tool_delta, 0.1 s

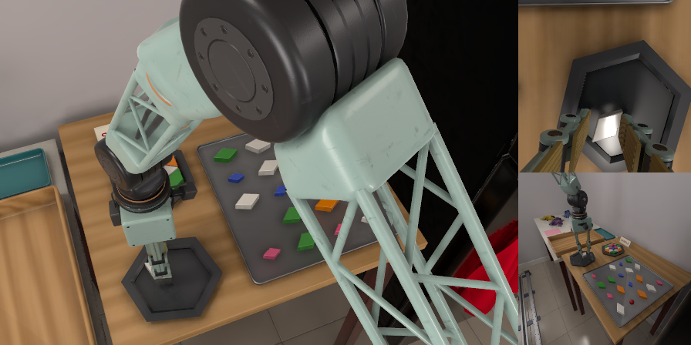R -160 967 492, 0 100 0, 23 0 -97, 40. Camera 1026, 3 81 59, 100 -4 0

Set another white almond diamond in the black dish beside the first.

R534481490500500481500
